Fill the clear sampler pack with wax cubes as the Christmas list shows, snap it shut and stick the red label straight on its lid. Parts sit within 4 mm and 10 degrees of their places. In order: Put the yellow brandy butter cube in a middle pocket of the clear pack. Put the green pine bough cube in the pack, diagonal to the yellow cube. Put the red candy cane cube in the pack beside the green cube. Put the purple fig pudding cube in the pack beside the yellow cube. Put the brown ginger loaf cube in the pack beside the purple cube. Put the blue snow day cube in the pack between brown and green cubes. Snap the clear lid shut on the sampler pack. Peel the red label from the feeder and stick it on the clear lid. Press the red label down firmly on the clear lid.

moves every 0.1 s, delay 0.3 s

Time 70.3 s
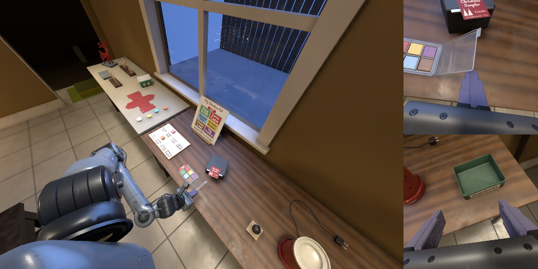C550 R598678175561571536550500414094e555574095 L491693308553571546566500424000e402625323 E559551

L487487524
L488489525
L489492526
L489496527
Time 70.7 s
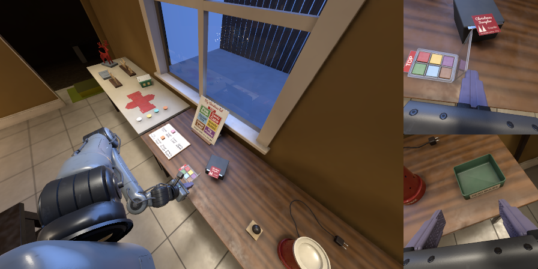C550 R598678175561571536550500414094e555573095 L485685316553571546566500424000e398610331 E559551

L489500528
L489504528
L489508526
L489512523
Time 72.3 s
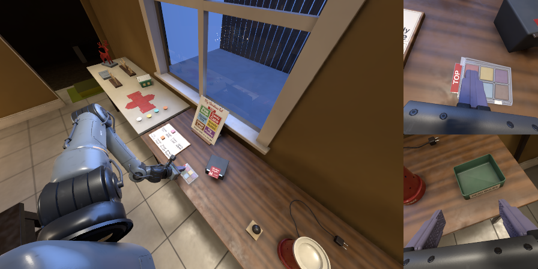C550 R598678175561571536550500414094e555574095 L471699344553571546565500424000e399588341 E559551

hold
hold
L498499498
L498491496499499500511
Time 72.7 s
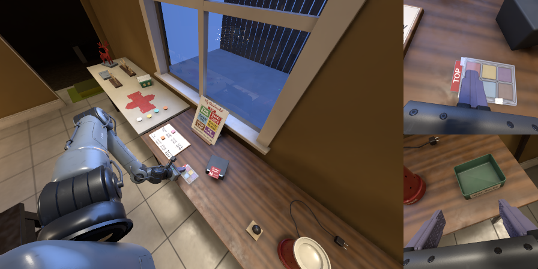C550 R598678175561571536550500414094e555574095 L471702345554570546566499424000e399592340 E559551

L503480494495496494500
L509475492490492488525
L517479490485488482500
L523487488482485478530
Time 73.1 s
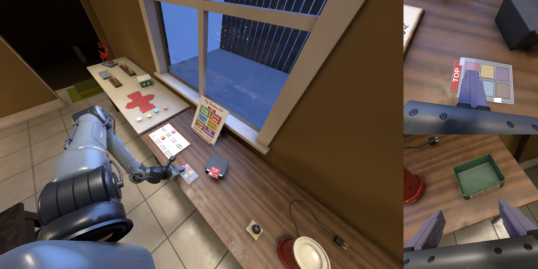C550 R598678175561571536550500414094e555574095 L471699343554570546567497425000e399590340 E559551

L525492488480484477500
L525494488480485477500
L525495489479486477500
L525496488478486477500
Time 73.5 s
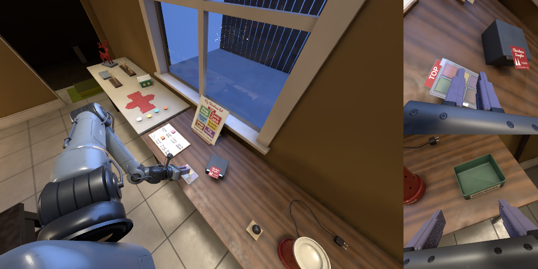C550 R598678175561571536550500414094e555574095 L479691339565564541574461445030e399587341 E559551

L525496488477486478500
L524497489477487478500
L524498489477488478500e505527491
L524499489477488479500
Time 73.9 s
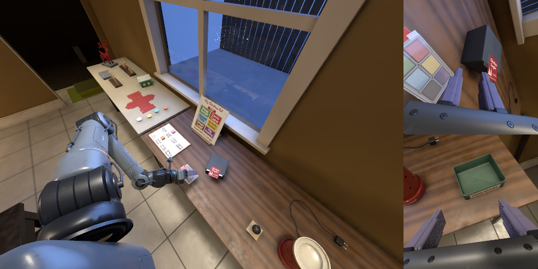C550 R598678175561571535550500414094e555574095 L492689333578550538559420485030e398598337 E559551

L522500490479490481500
L518501492482492484500
L512501494487494489500
L507500496493497493500
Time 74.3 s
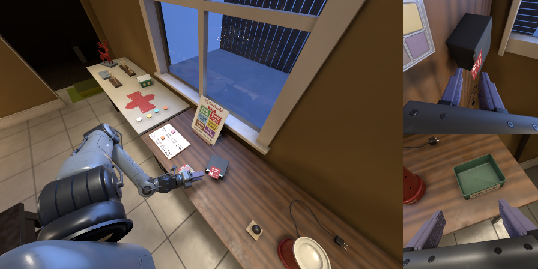C550 R598678175561571535550500414094e555574095 L501688329585538537533408519030e400608334 E559551

L503500499497499497500
L501500500499499499500
hold
hold
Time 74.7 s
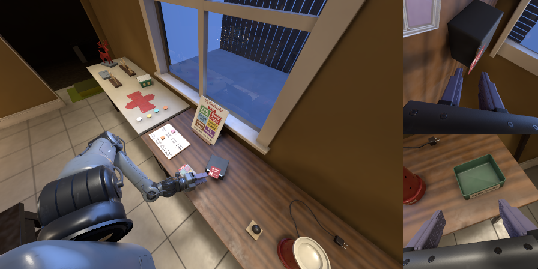C550 R598678175561571536550500414094e555574095 L506688326587531538517409537030e401615330 E559551

L502500501500502500500
L505500501500503500500
L510500501500505500500
L513501500500506500500
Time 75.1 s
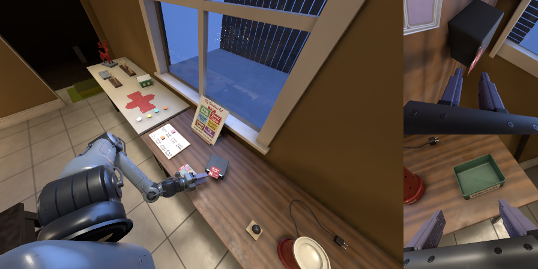C550 R598678175561571536550500414094e555574095 L506688326587531538516409537030e401616330 E559551

L512501501500506500500
L507502500500504501500
L503501500
hold
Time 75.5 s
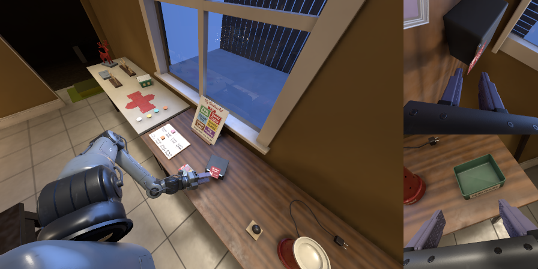C550 R598678175561571536550500414094e555574095 L511689327590531531519409536030e402615331 E559551

hold
hold
L498495499
L498491499
L499488500500497500500
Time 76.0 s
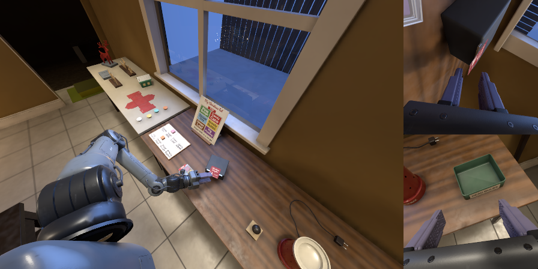C550 R598678175561571536550500414094e555574095 L512689327590531529520409536030e403614332 E559551

L503489501500494500500
L510501501500492500500
L514512503500491499500
L512513502500493499500
